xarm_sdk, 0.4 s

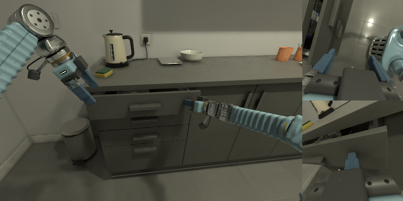R 674 -271 55, 88 40 -26, 34 -91 -23, 0. L 509 141 216, 15 -41 -90, -99 -11 -12, 94. Camera 63 -11 421, 87 -10 -49, -11 -99 0
right.set_servo_cartesian([674.0, -270.6, 54.9, -138.2, -69.4, -19.2])
right.set_gripper_position(0)
left.set_servo_cartesian([509.3, 141.1, 215.7, -172.6, -24.9, -86.6])
left.set_gripper_position(850)

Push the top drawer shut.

right.set_servo_cartesian([715.5, -271.5, 54.8, -135.4, -70.6, -21.2])
right.set_gripper_position(2)
left.set_servo_cartesian([509.4, 141.2, 215.4, -172.7, -24.9, -86.6])
